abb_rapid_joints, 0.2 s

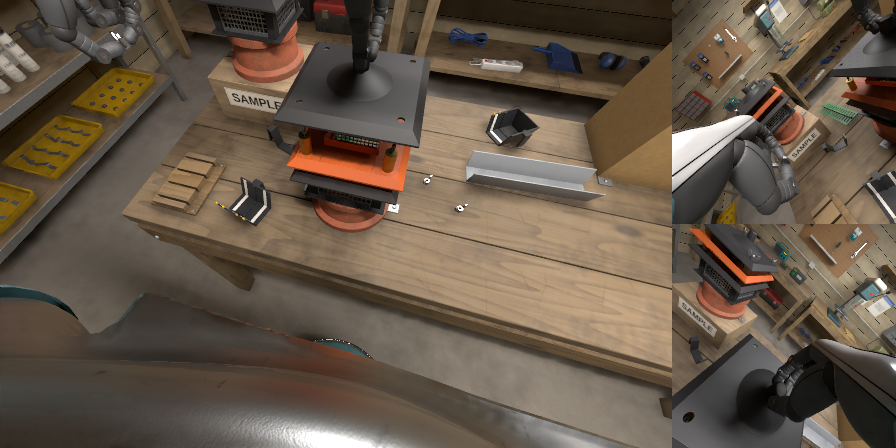R joints 133 0 -96 88 84 -84 89, 506 77 329, -1 0 -100, 100 -1 -1, 13, tips 15 31 124, 25 60 126, 7 58 125. L joints 39 71 15 128 77 -98 28, 440 383 320, 10 -1 -99, -99 9 -10, 2, tips 18 -34 106, 19 -58 107, 6 -44 64. Torso joints 219. Base. Camera 168 18 513, 45 13 -88, 27 -96 0
T_ROB_R: MoveAbsJ [132.8,0.2,-95.7,87.9,84.3,-84.4,88.5], vmax, fine, tool0;
T_ROB_R: g_MoveTo 13.1;
T_ROB_R: Set_thumb [15.3,31.3,124.1];
T_ROB_R: Set_index [24.6,60.3,126.0];
T_ROB_R: Set_middle [6.6,58.4,124.7];
T_ROB_L: MoveAbsJ [38.7,70.5,14.9,127.7,76.8,-97.9,27.8], vmax, fine, tool0;
T_ROB_L: g_MoveTo 2.2;
T_ROB_L: Set_thumb [18.5,-34.0,105.9];
T_ROB_L: Set_index [18.5,-57.8,107.4];
T_ROB_L: Set_middle [6.2,-44.4,63.9];
Set_torso [218.6];
Set_base [0.0,0.0,0.0];

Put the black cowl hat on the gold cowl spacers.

T_ROB_R: MoveAbsJ [131.7,0.2,-97.1,90.2,82.0,-83.8,92.1], vmax, fine, tool0;
T_ROB_R: g_MoveTo 0.0;
T_ROB_R: Set_thumb [17.7,48.4,119.2];
T_ROB_R: Set_index [22.0,48.3,122.0];
T_ROB_R: Set_middle [5.9,53.2,122.7];
T_ROB_L: MoveAbsJ [38.6,70.5,15.0,127.8,76.8,-98.0,27.8], vmax, fine, tool0;
T_ROB_L: g_MoveTo 0.2;
T_ROB_L: Set_thumb [18.6,-35.5,105.4];
T_ROB_L: Set_index [19.2,-54.7,105.9];
T_ROB_L: Set_middle [6.3,-44.5,63.9];
